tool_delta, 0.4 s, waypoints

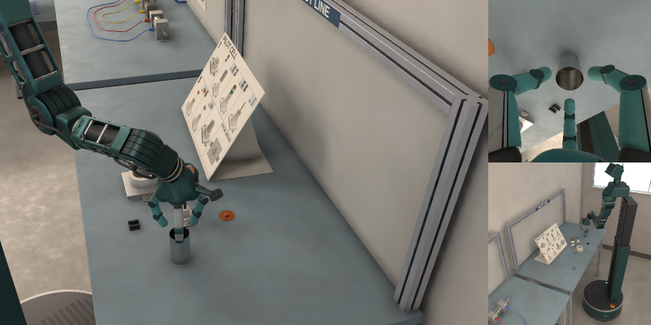R -115 788 862, 0 100 0, -80 0 -60, 59, tips 0 -38 152, 33 19 152, -33 19 153. Base. Camera 887, 2 58 82, 100 -4 0

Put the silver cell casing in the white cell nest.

R500500533500500500490t500504501i496498501m505497500 B500500500
